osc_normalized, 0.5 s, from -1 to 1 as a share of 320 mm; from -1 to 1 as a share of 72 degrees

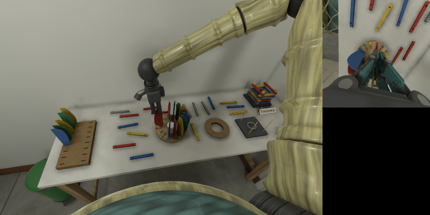R 613 -127 188, -1 -10 -100, 100 -10 0, 2. Base. Camera 127 -21 729, 66 -18 -73, -26 -97 0

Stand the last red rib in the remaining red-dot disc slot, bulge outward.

[0.002, 0.012, -0.018, 0.000, 0.000, 0.000, 1.00, 0.000, 0.000, 0.000]
